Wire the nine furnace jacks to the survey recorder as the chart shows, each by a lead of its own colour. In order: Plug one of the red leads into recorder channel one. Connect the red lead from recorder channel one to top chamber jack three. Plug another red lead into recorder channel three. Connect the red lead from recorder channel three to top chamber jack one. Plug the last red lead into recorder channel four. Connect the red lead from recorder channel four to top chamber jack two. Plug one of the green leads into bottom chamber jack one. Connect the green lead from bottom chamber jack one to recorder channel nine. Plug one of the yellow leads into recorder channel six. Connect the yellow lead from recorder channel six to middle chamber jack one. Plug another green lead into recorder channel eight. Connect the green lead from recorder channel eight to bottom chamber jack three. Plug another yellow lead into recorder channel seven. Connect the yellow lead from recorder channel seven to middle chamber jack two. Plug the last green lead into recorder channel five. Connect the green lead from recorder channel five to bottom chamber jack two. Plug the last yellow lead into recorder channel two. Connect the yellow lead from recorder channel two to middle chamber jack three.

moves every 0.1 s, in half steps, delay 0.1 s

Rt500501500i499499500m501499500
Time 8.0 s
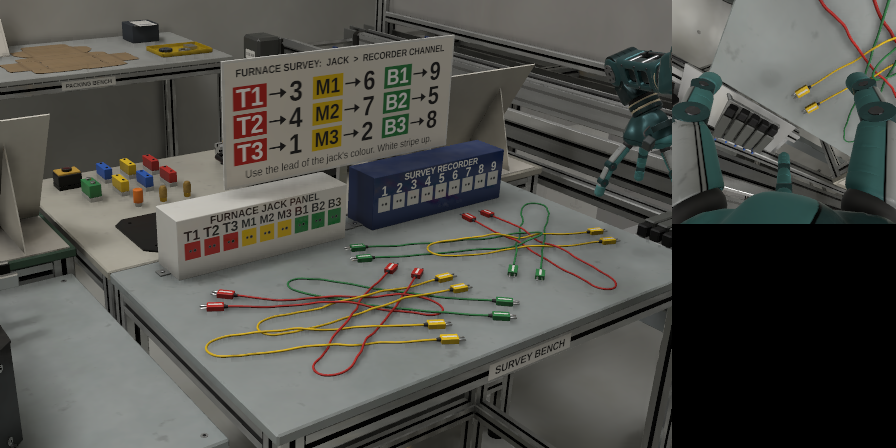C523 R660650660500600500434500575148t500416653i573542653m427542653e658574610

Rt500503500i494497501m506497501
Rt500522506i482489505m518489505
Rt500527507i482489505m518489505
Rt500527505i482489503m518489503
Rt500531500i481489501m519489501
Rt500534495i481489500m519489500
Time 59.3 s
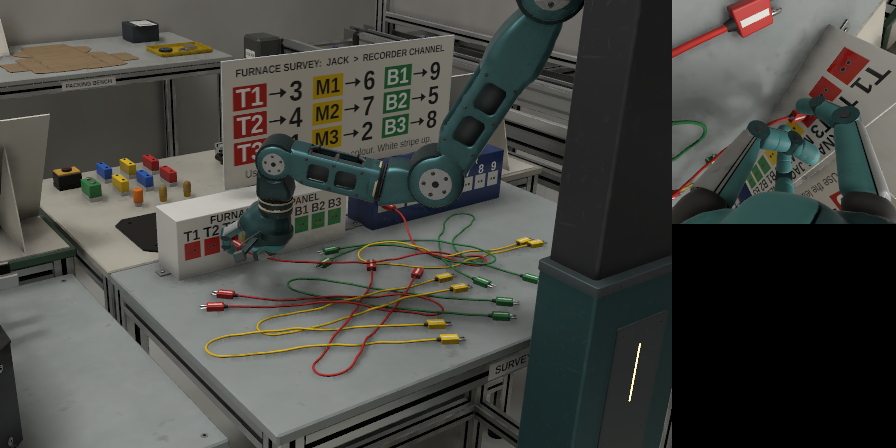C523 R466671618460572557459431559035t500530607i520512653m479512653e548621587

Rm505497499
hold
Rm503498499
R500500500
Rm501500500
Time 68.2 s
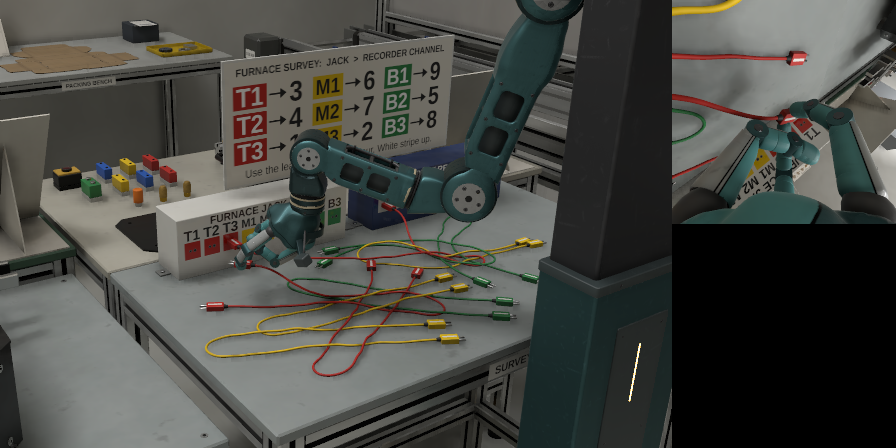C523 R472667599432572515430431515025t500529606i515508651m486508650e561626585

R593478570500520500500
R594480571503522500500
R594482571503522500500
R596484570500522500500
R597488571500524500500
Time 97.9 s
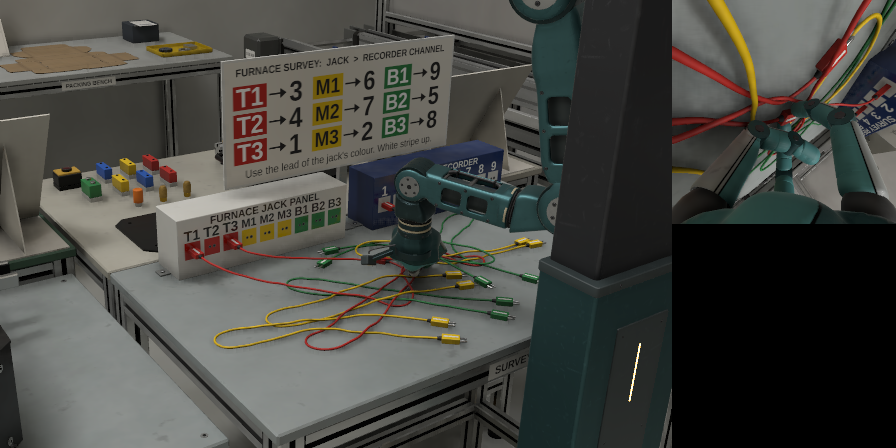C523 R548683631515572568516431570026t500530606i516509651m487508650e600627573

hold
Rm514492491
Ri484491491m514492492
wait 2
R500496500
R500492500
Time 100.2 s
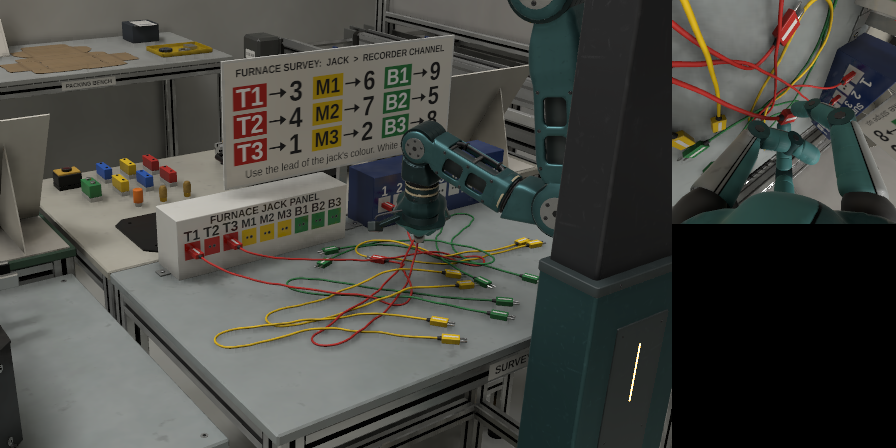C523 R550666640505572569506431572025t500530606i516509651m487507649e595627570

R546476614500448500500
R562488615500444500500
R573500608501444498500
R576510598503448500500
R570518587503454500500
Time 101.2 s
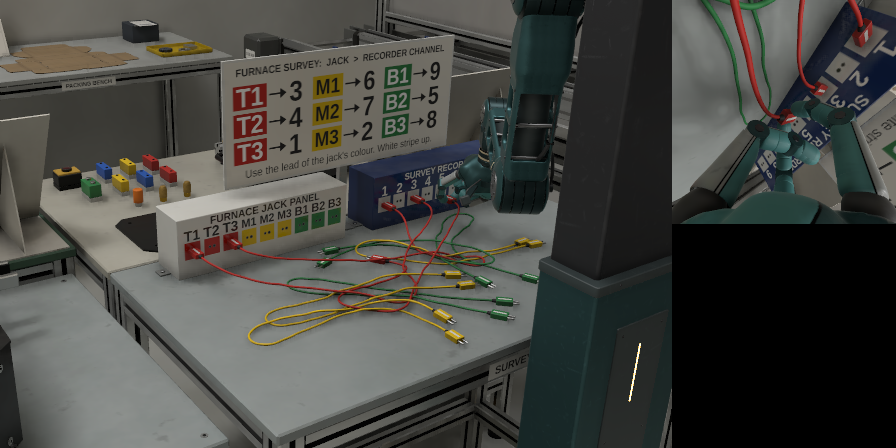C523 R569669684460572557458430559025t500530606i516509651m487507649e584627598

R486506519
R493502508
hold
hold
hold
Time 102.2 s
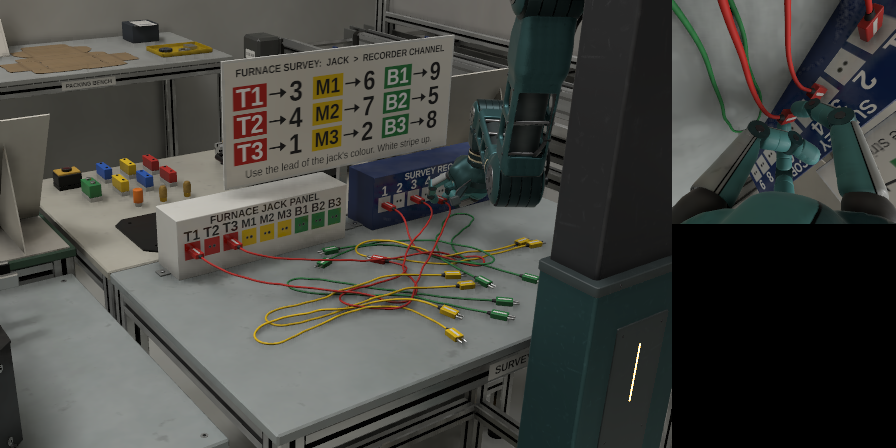C523 R566671688460572557459430559025t500530606i516509651m487507649e583627600

R495498512
R490498518500498500500
R486500522
R486502522
R487502521
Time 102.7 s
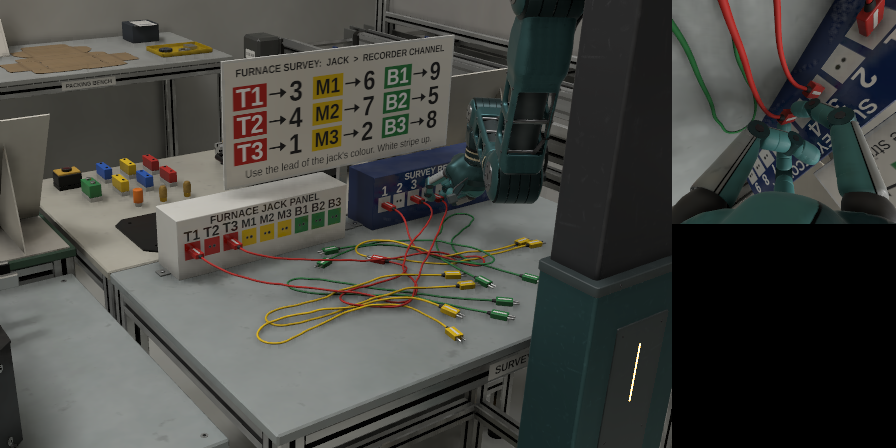C523 R564670692459572557458430558025t500530606i516509651m487507649e583626604

R490502515
R491502516
hold
hold
hold
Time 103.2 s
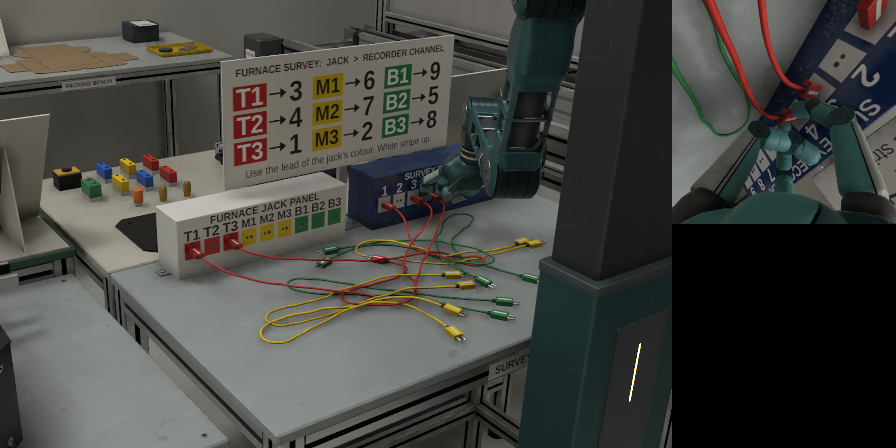C523 R563671693459572556458431559025t500530606i516509650m488507649e582625606

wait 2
Ri502501499m497502499
Ri507504499m493504499
Ri507504498m493504499
Ri508504498m493504498
Ri504502501m492504501
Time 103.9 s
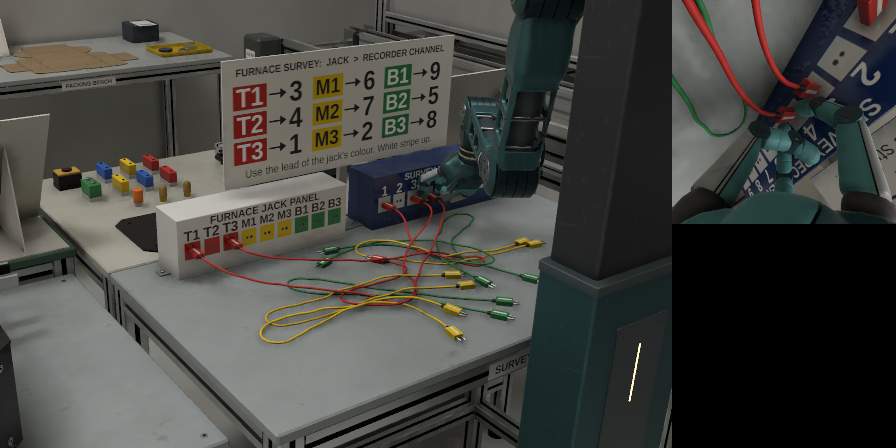C523 R562671695459572557458430558034t500530606i522513649m482511647e582625607

Ri500500503m496502504
Ri497498503m500500503
Ri494497502m501499503
Ri498499502
hold
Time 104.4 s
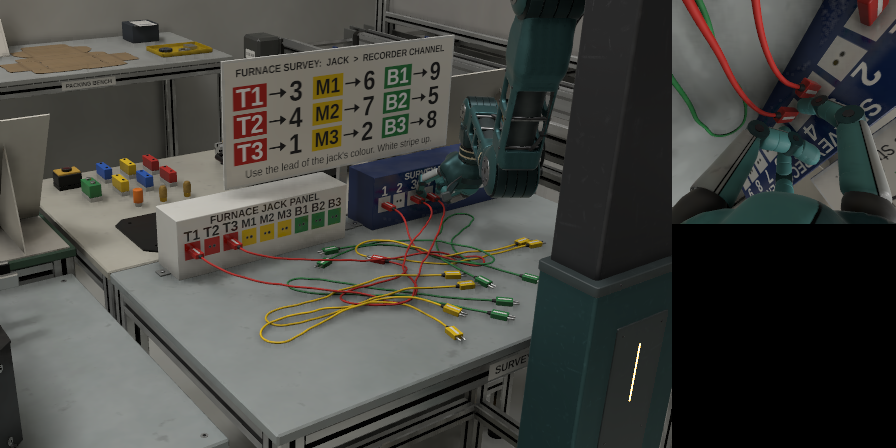C523 R562671694459572557458430558038t500530606i522513652m478513651e582625607

Ri501500500
Rm500500501
hold
R502500494
R506500487
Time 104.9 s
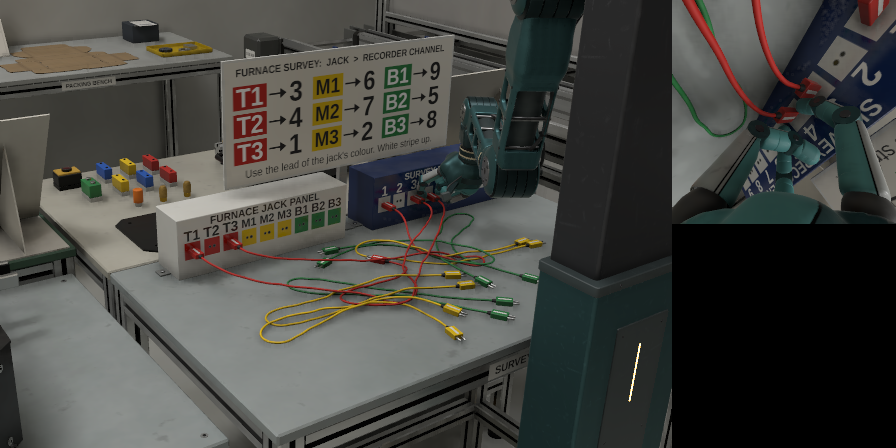C523 R562671694459572557458430558038t500530606i522513652m477513652e582625607

R511500475
R515498468
R514500472i501500501
R510500479498502499500i502501501
R505500491
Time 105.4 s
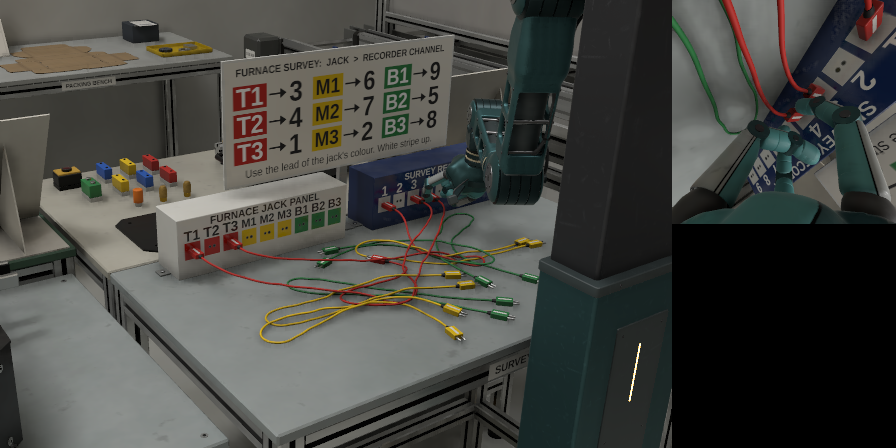C523 R565671688459572557458430558038t500530606i522513653m477513653e583627600

Ri499500500
hold
hold
Ri492495500m509495500
Ri491495500
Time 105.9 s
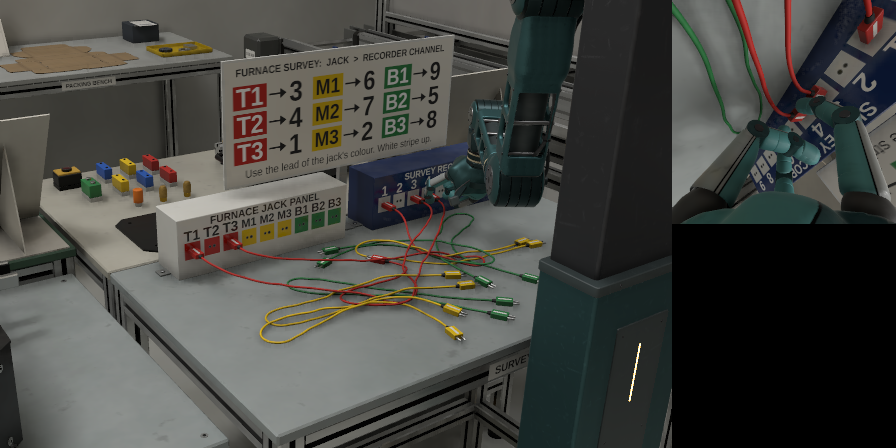C523 R566671688460572557458431559038t500530606i522513653m477513653e583627600

Ri492495500m509495500
hold
hold
Ri498499499
Ri497498498
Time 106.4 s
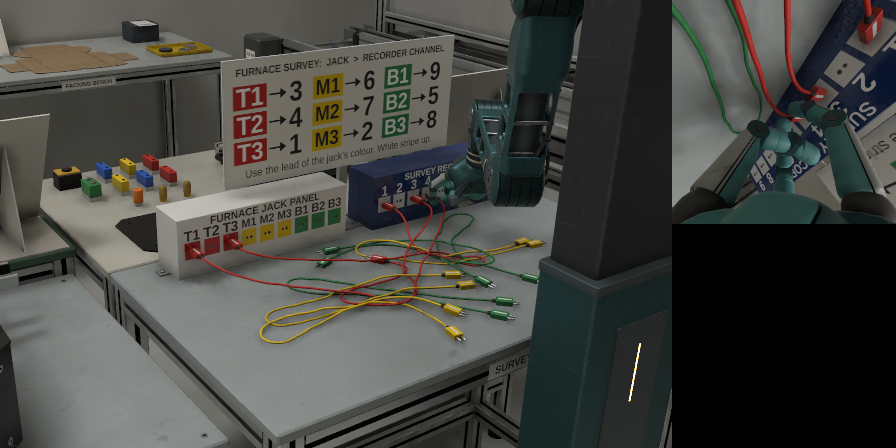C523 R566671688460572557458431559023t500530606i513508653m488507653e583627600

Ri496498497
Rm501500499
Ri496497497m502499498
Ri500500501m500500499
Ri501501502
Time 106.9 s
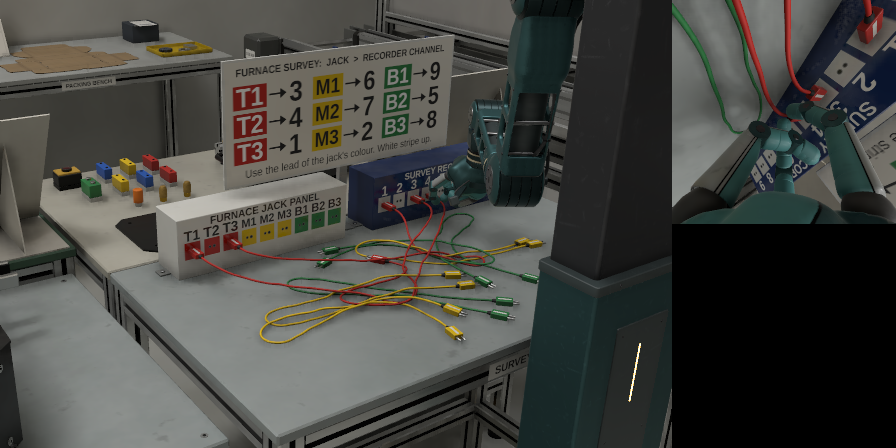C523 R566671688460572557458431559021t500530606i511506651m488507652e583627600

Ri502501502m501500500
Ri502501501
R499500502
R496500505t500499498
R493498508t500499497
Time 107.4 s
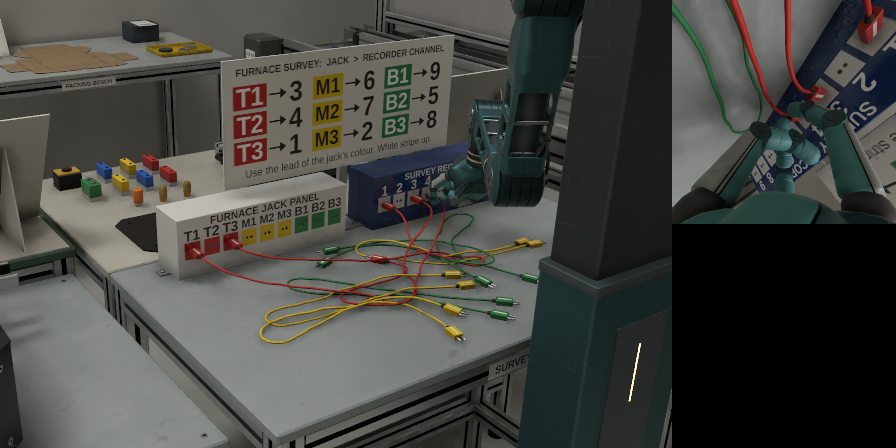C523 R566671688460572556458431559022t500530606i512507652m488507652e583627600

R490498515i501501500
R487498524
R485498529t500500501i504502502
R484498534i506504503m501500500
R484498534t500500502i508505505m501499501
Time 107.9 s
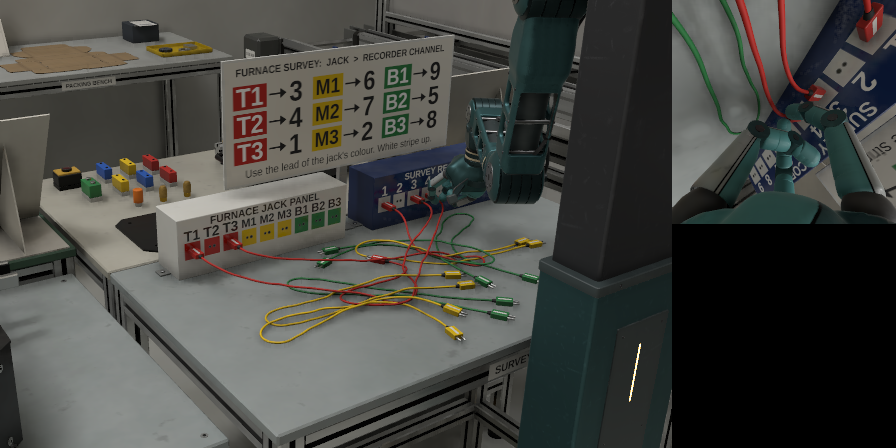C523 R565671689460573556458431560020t500529604i510506650m487507652e583626602

R485500529
hold
hold
R484500528
hold
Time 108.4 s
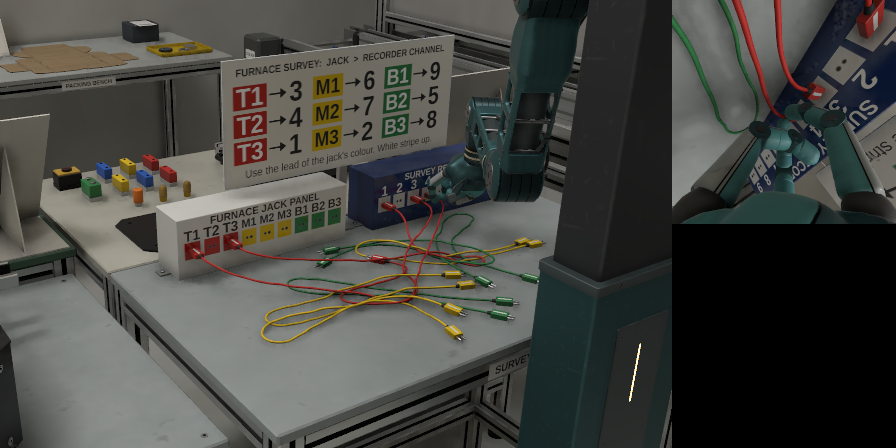C523 R565671690461573556458432560019t500529606i509505650m487507653e583626604

R485500527
R487502521
R493498515
R500492503
R505482485504498501500i504502502m501500499
R505468464504494501500t500501501i505503503m500500498
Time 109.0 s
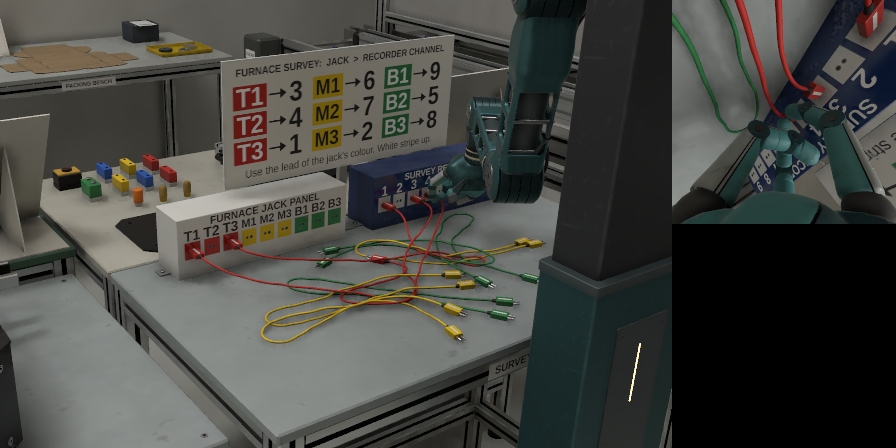C523 R565670689460572556458431559020t500529606i511506652m488507653e583626601

R494464439504488501500i504502502
R475464420509482502500i501500500
R451474407509474502500t500499498i498499499m500500501
R434484403509468502500t500499497
R427494402504466501500i498499499
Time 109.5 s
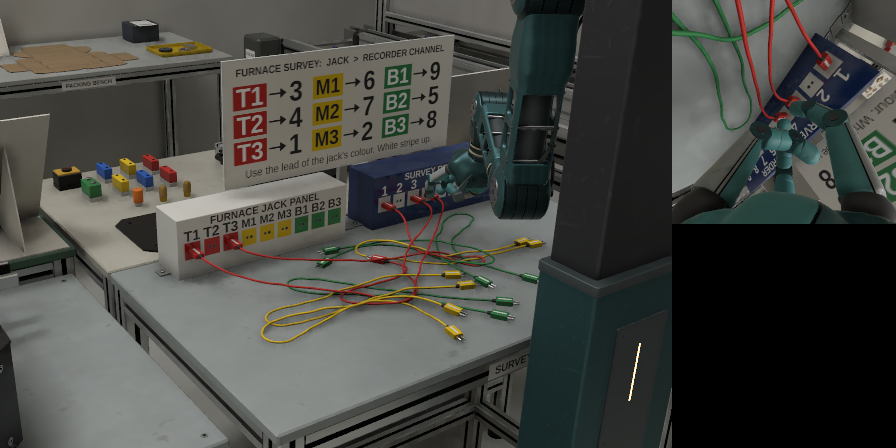C523 R559661671451569554451427548023t500529605i514508653m488507652e584629584

R424504402502466501500
R424514402497464500500
R428524403493466499500t500500501
R436532412491470498500t500500502
R448540431493476496500
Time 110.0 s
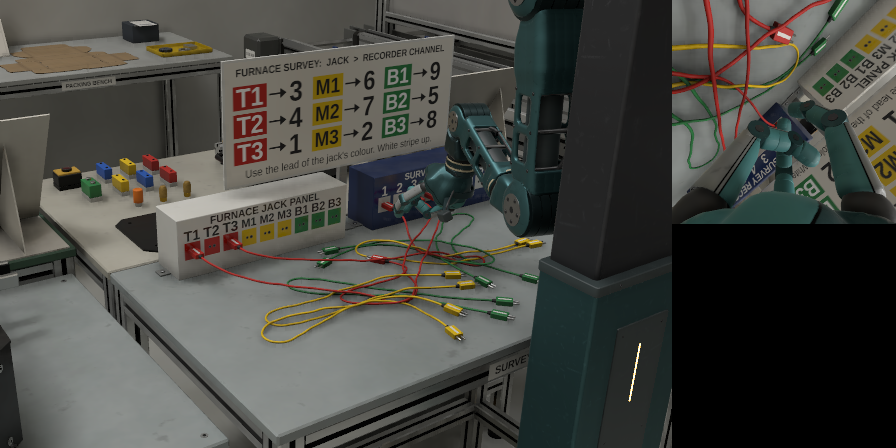C523 R539664646438569537438428532021t500529604i512507653m488507653e589628570

R464540456493482496500t500501502
R480534477
R491522492498496499500t500500498
hold
hold
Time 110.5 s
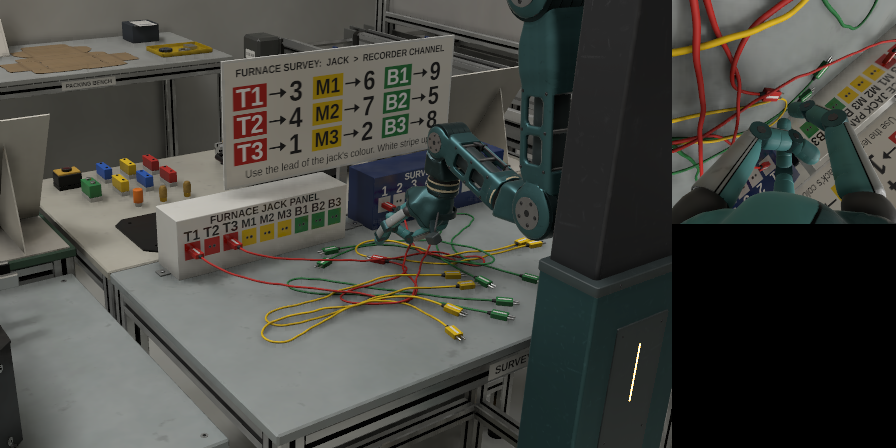C523 R533672637436572527434431528022t500530606i512507653m488507653e591628570

hold
R500500500t500500501
Ri508505499m492505499
Rt500500502i508505500
Ri508505500m491505500
hold
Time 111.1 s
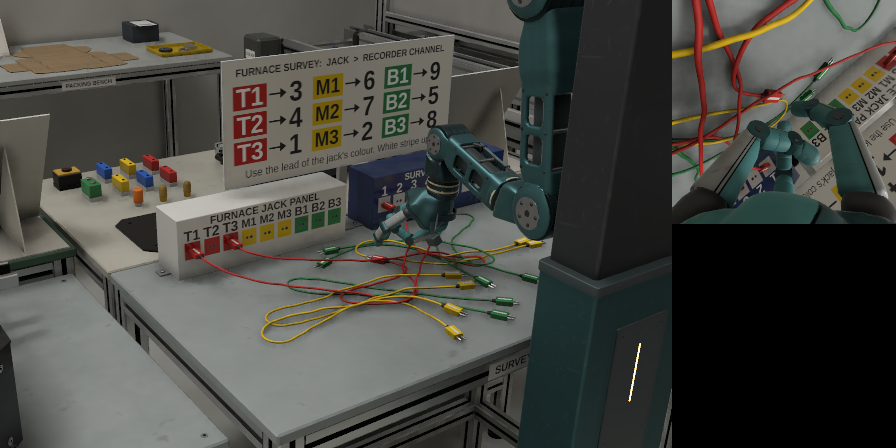C523 R533673637436572527433431528031t500529606i519511652m482511652e591628570

hold
hold
hold
hold
hold
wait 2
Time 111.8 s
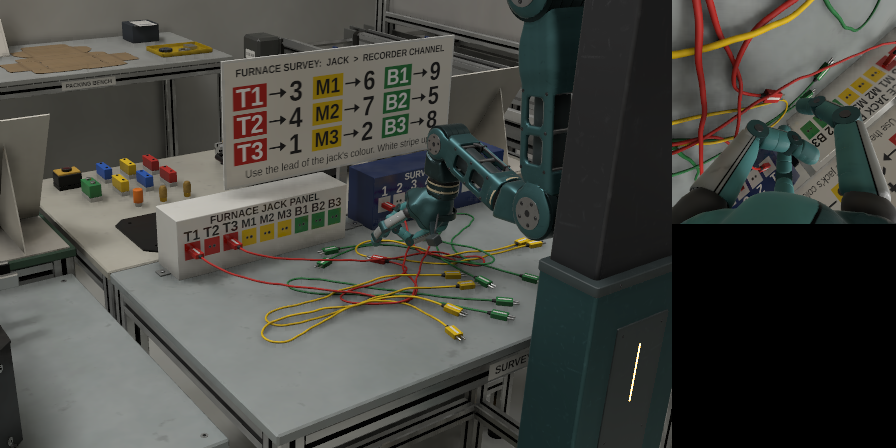C523 R533673637436572527433431528037t500529606i522513652m478513652e591628570

R500508500
R501518498499500502500
R503530497
R503536497
R501536498500498500500
R501530498
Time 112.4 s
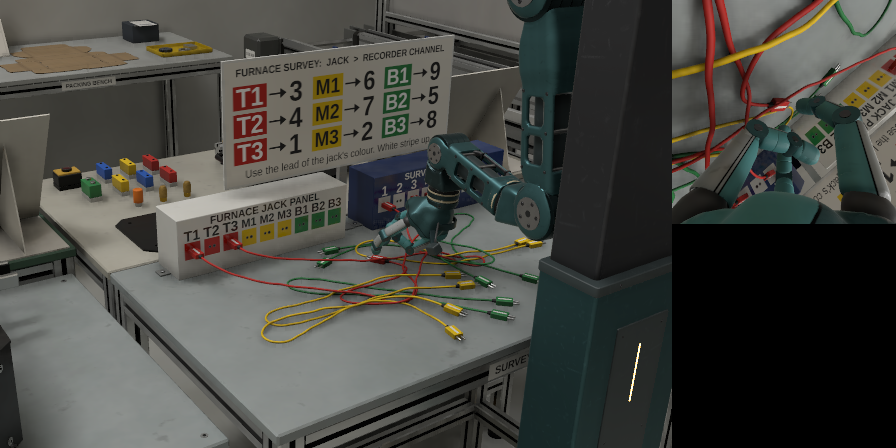C523 R533679637436572527434431528037t500529606i522513652m478513652e591627569

R500520500
R500512500
R500506500
hold
hold
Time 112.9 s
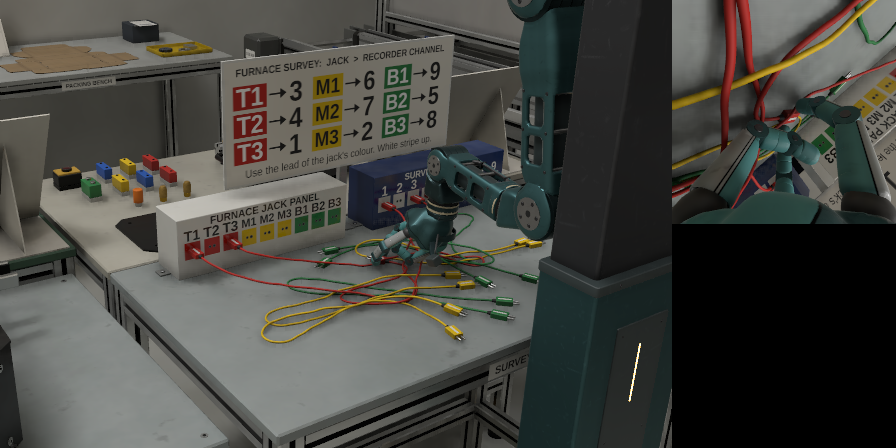C523 R533683637436572526434430528037t500529606i522513652m478513652e591627569

hold
hold
R499500502
R496500502
R495500503
R495500503
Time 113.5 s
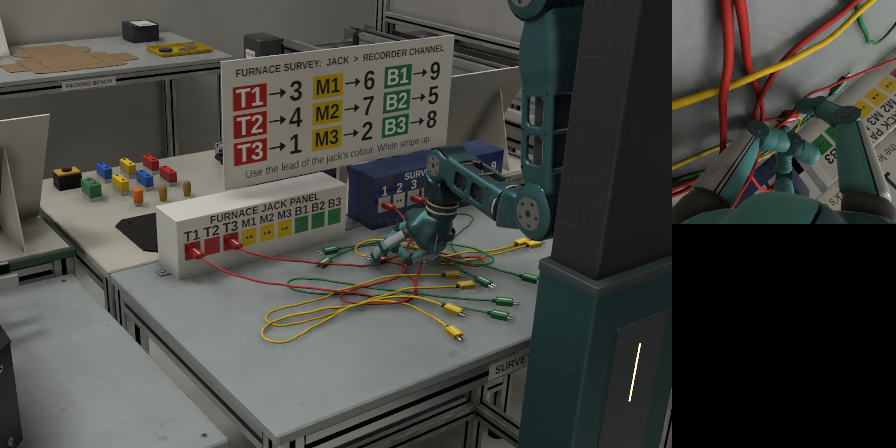C523 R533683637436572526434431528037t500529606i522513652m478513652e591627569

R495500503
hold
hold
hold
Ri491495500m509495500
Ri484491492m516491492
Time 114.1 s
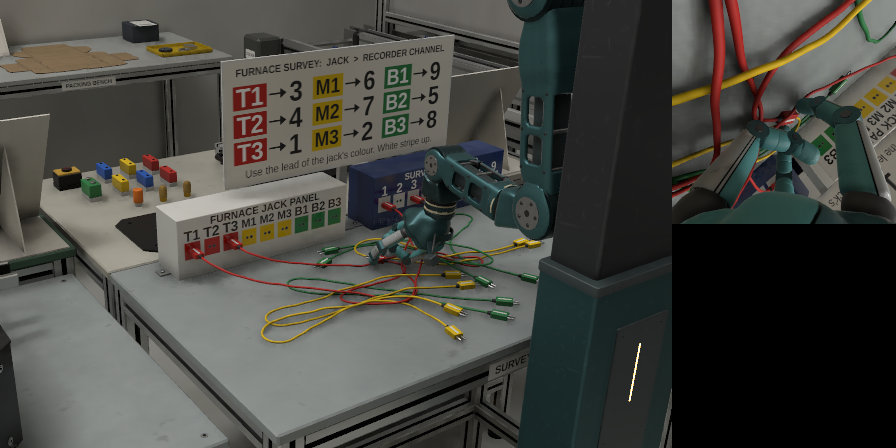C523 R532683637436572526434431528036t500529606i522512652m478513652e591628570

Ri484491492m516491492
R501502498i484491491m516491491
Ri485491491m515491491
hold
hold
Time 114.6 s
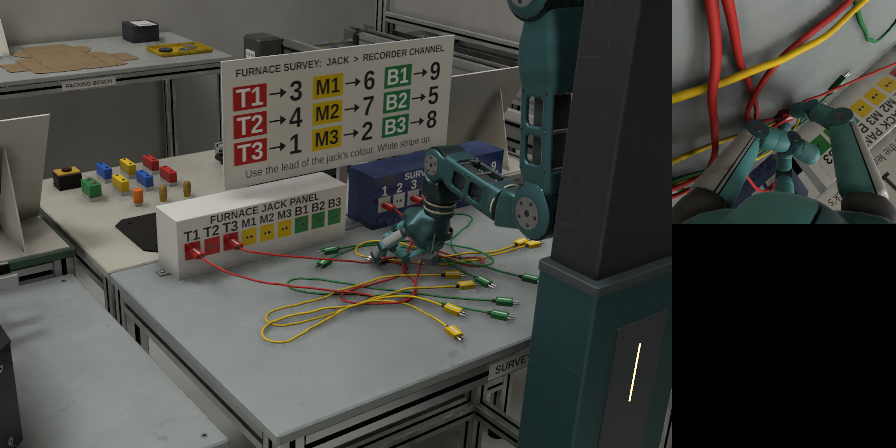C523 R532682637435572526434430527025t500529606i514508649m485509650e591628570

hold
hold
hold
R501500498
R501494498
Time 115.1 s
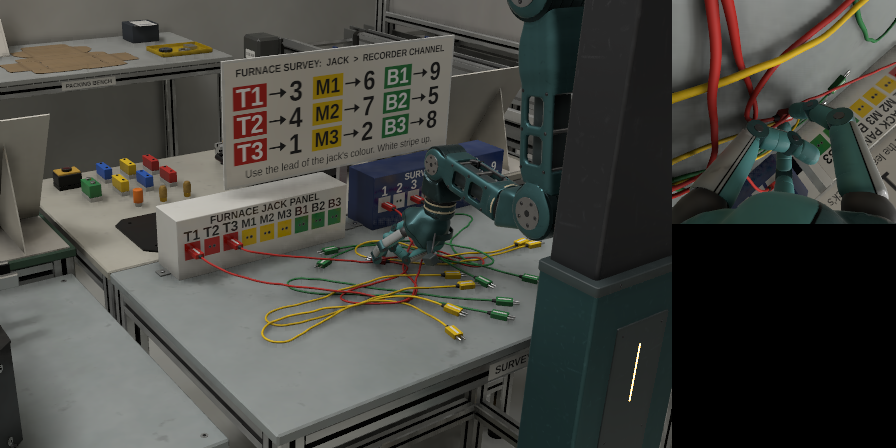C523 R532682637435572526434430527025t500529606i514508649m485509650e591628570

R503482500
R503472500
R502458501m508495495
R499446502
R500452500
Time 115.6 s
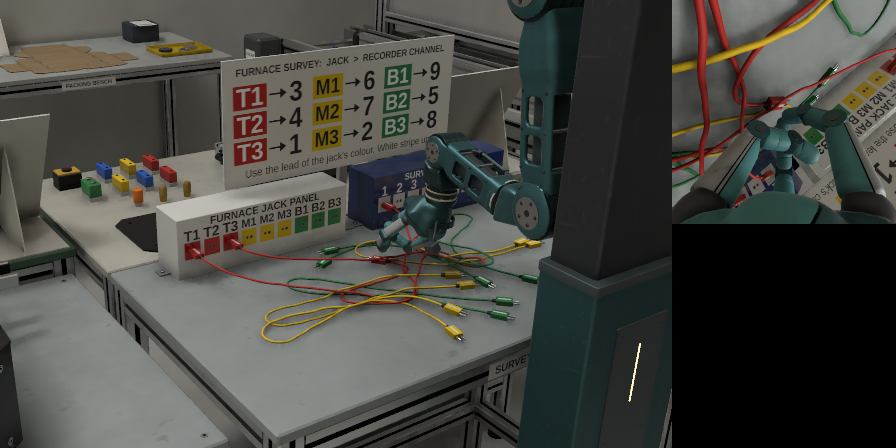C523 R532675637436572526434431528012t500529606i506503645m493504645e591628570

R500466500t500500498
R500482500t500500497
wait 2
Rt500500501
Ri505503505m495503505
Rt500500502i515509507m485509507
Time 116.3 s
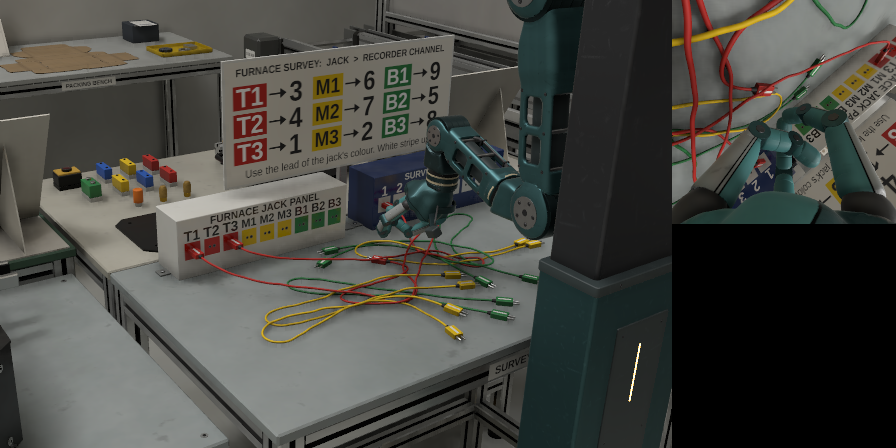C523 R532669637436572526434431528013t500529604i506503645m493504646e590628571

Rt500500502
Ri511506504m490506503
hold
Rt500500498
Ri501501500
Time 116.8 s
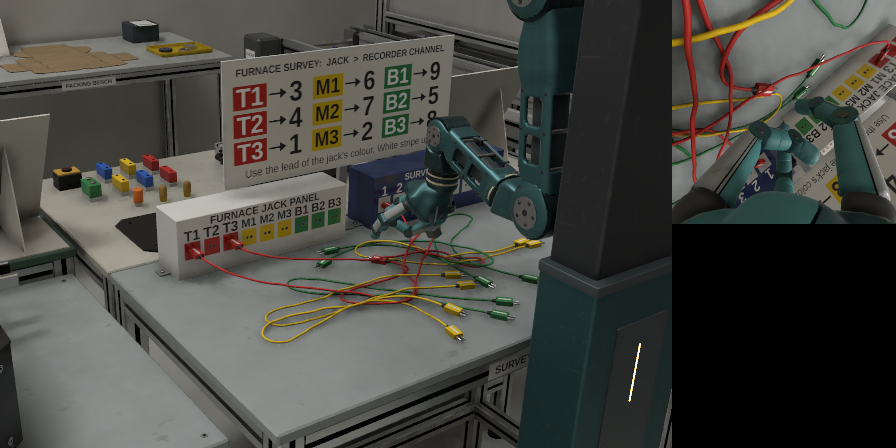C523 R532669637436572526434431528036t500529606i521512653m479512652e590628571

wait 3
R503498500500496500500t500500501
R503498500500492500500
R504506501502488501500t500500502
R506516500500490500500
R504520498500494500500
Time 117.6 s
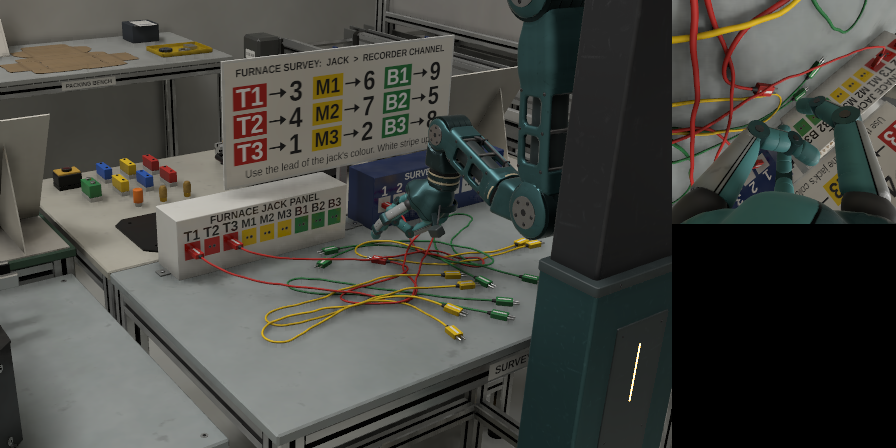C523 R533669637434572523433430524037t500529605i522513653m478512652e590628571

R500518500
hold
R500504500
hold
hold
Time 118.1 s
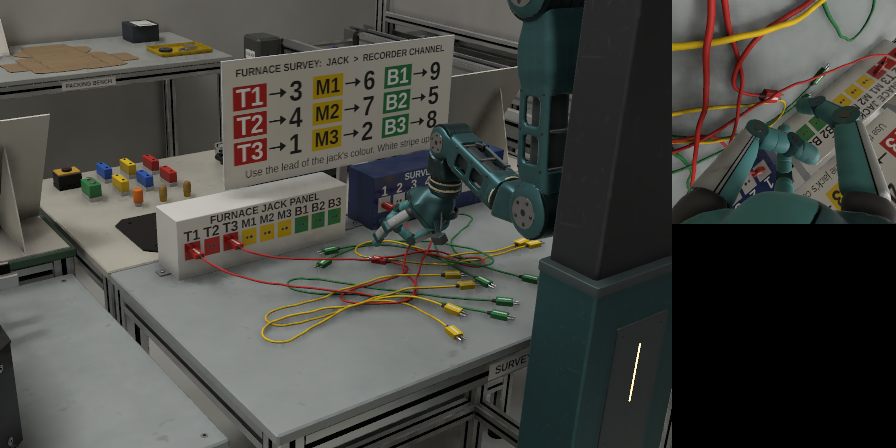C523 R533673637434572521432430522037t500529606i522513653m478512652e590628570

R492504503
R480508504
R467516508
R458522511501498498500
R464526511
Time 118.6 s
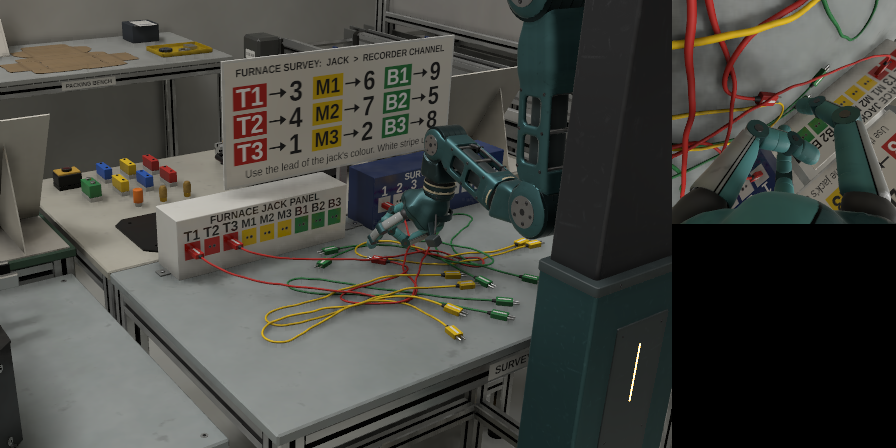C523 R528675638434572522432430522037t500529606i522513653m478512652e588628574

R475526507
R489528504
R497526500
R504520498
R508512497
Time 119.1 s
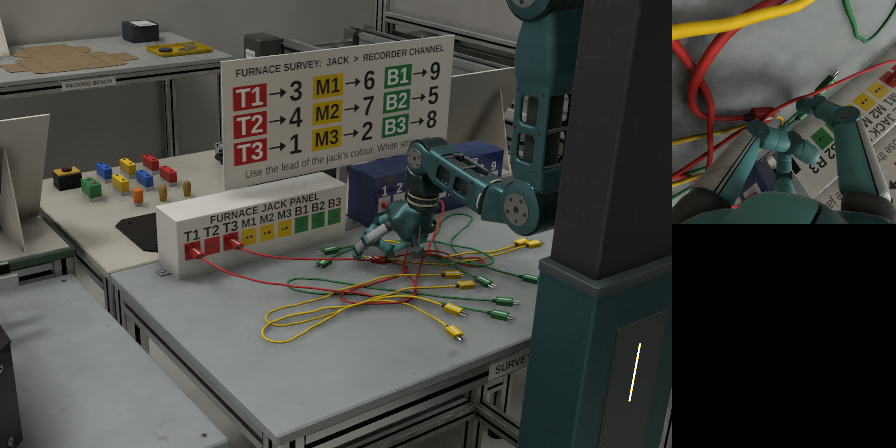C523 R524681639434572521431431521037t500529606i522513653m478512652e587628577

R514506496
R521502494
R526500491
R528498490
R526500491
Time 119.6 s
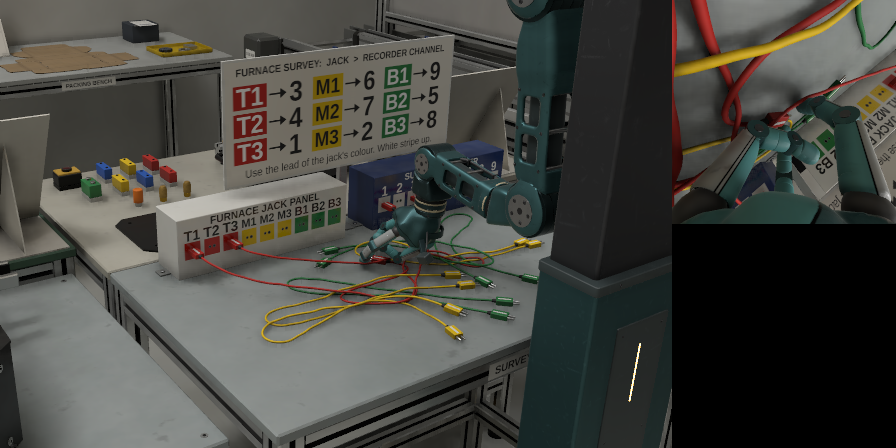C523 R528683638434572521431431521037t500529607i522513653m478512652e589628574

R526500491
R521500494
R514500496
R507500498
hold
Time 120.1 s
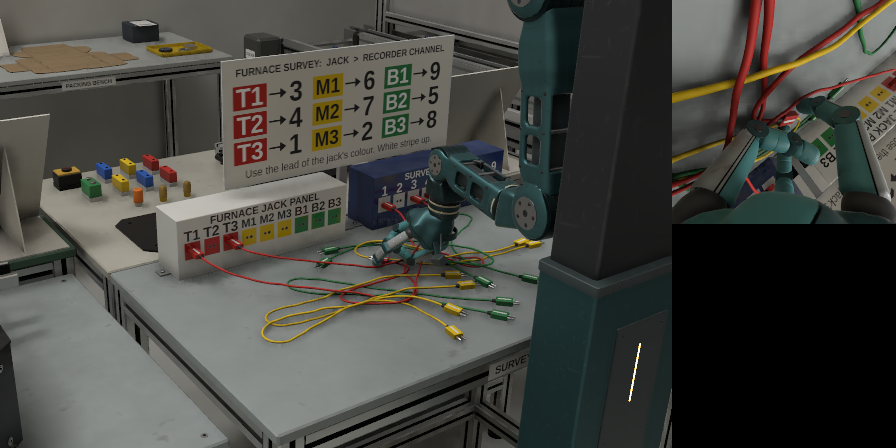C523 R533683636434572521431431521037t500529606i522513653m478512652e590627569

hold
hold
hold
Ri492495501m509495500
Ri484491492m516491492
Ri484491492m516491492
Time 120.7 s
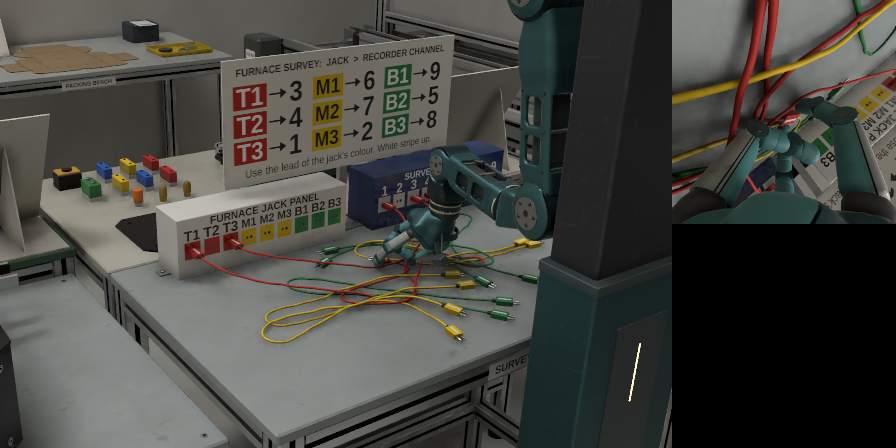C523 R534683636434572521431430521028t500529606i516509652m484509652e590627569

Ri484491491m516491491
Ri485491491m515491491
hold
hold
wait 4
R496500502
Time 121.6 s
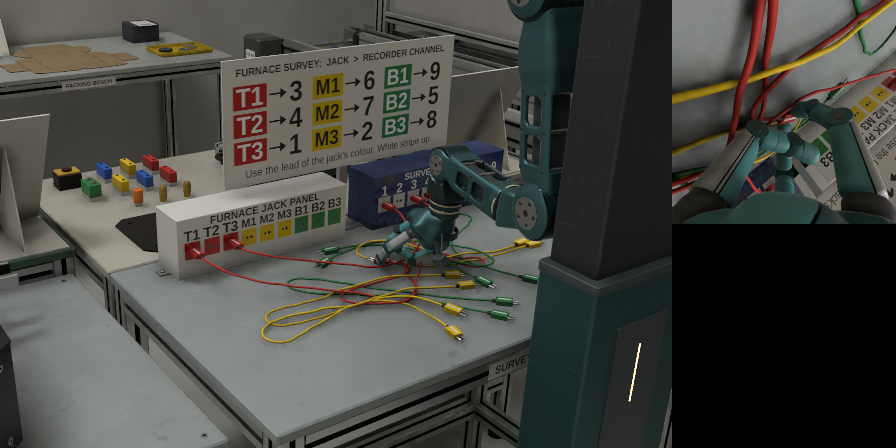C523 R534683636434572521431431521025t500529606i515508651m486508650e590627569

R492498503
R485496505
R481494507
R475494507
R474490509
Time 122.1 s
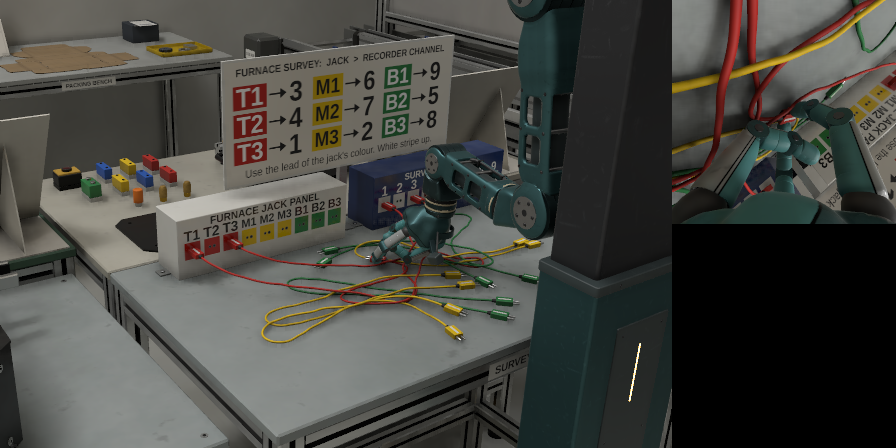C523 R531682637434572521431431521025t500529606i515508651m486508650e590628572

R472486510
R475482507
R479476506
R486470504
R492464503
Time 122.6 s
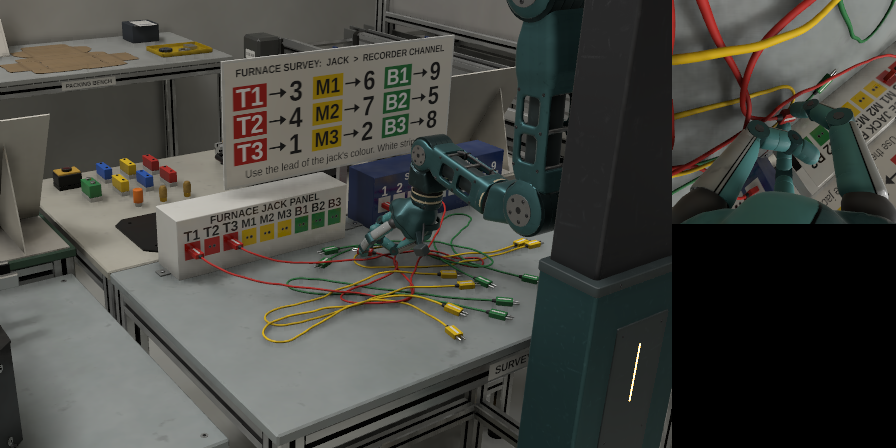C523 R525678639434572522431431521025t500529606i515508651m486508650e588628576

R496464502
R499472502
R500482500
R500490500
hold
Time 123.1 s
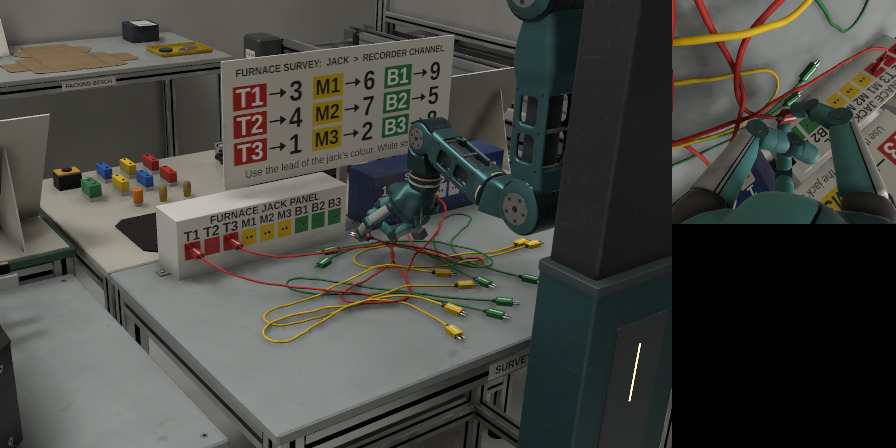C523 R524671639434572521431431521025t500529606i515508651m486508650e587628577

hold
hold
hold
hold
R487496491500504500500
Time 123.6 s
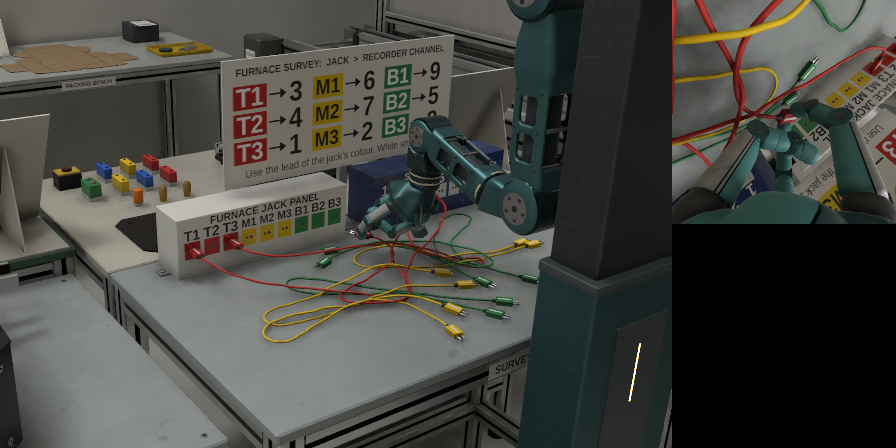C523 R524670639434572521431431521025t500529606i515508651m486508650e587628577

R470488479500510500500
R445480460500518500500
R424474444498524499500
R406470434500530500500
R396472428499532502500
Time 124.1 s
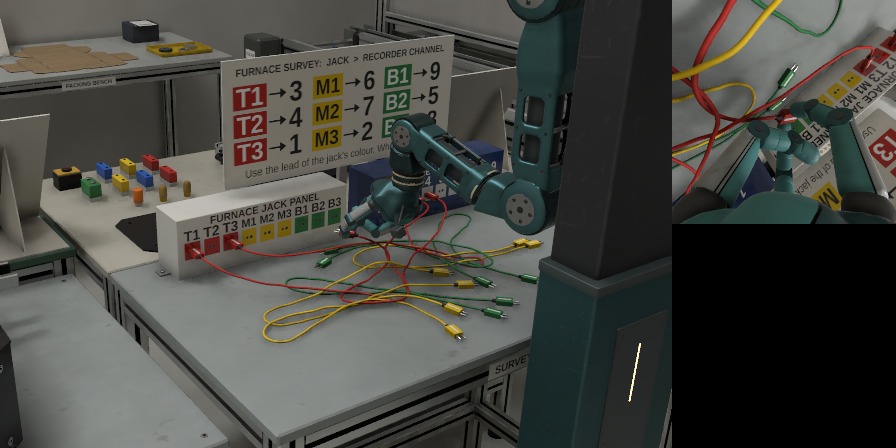C523 R514667632437572529434431529025t500529607i515508650m486508650e587629579

R390480425499534502500
R387488426497534500500
R388498424497534500500
R390504426499534502500
R395512432499532502500
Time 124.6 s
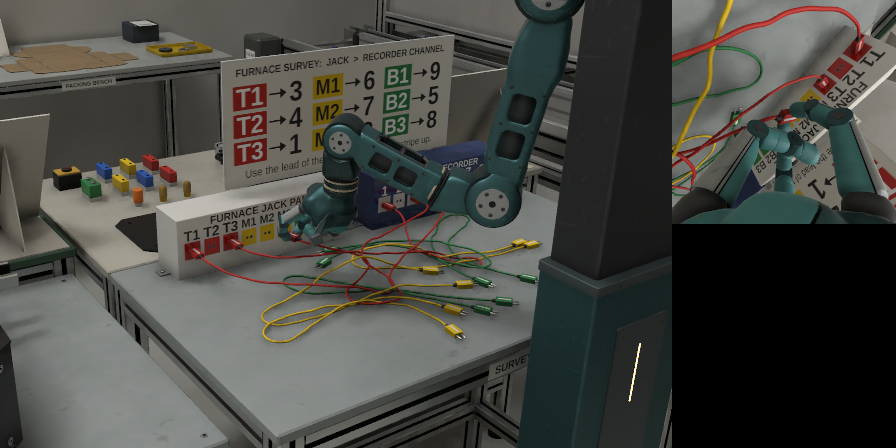C523 R484663612450572548447431549025t500529606i514508650m486508650e564626584

R400518447499528502500
R416524478499520502500
R432526505499514502500
R452526527497506500500
R464520538
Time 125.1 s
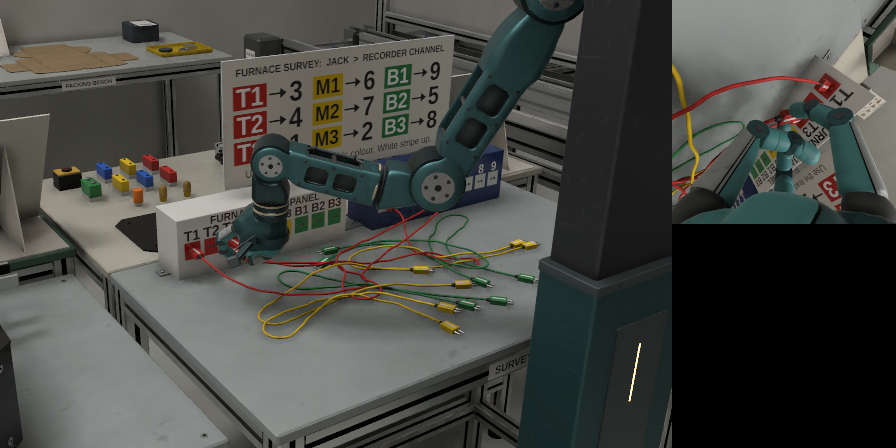C523 R462668605461572558459430559025t500529606i514508650m485509650e543618582

R478514534
R487508521
R495502509
hold
hold
